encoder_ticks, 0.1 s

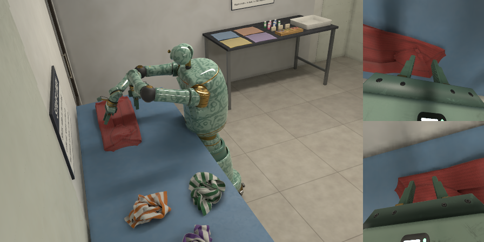R joints 108 6 -102 63 -126 76 -146, 693 -10 947, 50 6 -86, 13 -99 0, 44. L joints 118 9 -93 92 -113 108 -124, 472 -19 1012, 9 2 -100, -12 99 0, 42. Torso joints 250. Base. Camera 460 1888 1986, -12 -85 -51, -98 20 -9
3276,2115,892,2767,620,2913,392,44,3396,2146,989,3100,760,3281,634,42,250,0,0,2048

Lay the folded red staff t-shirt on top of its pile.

3276,2117,893,2768,620,2911,391,44,3396,2142,988,3096,760,3282,633,42,249,-4,26,2048
